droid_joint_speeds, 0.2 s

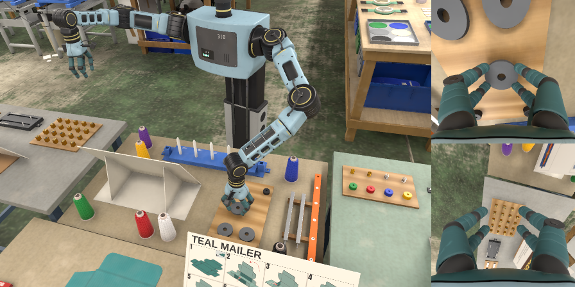R joints 117 80 -101 90 95 -106 -21, 436 -480 410, 0 0 -100, 86 51 0, 49, tips 19 -33 131, 19 33 131, -19 33 131, -19 -33 131. L joints 62 51 -99 82 -105 57 -46, 461 299 33, 0 0 -100, 12 -99 0, 39, tips 19 25 131, 19 -30 131, -19 -30 131, -19 24 131. Torso joints 829. Base. Camera 1078 705 968, -61 -47 -64, -57 82 -7

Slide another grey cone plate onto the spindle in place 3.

[0.00, 0.00, 0.00, 0.00, 0.00, 0.00, 0.00, 0.56, 0.000, 0.000, 0.000, 0.000, 0.000, 0.000, 0.000, 0.000, 0.000, 0.000, 0.000, 0.000, 0.18, 0.22, -0.01, 0.69, -0.17, 0.26, 0.14, 0.79, 0.000, 0.000, 0.000, 0.000, 0.000, 0.000, 0.000, 0.000, 0.000, 0.000, 0.000, 0.000, 0.000, 0.000, 0.000, 0.00]
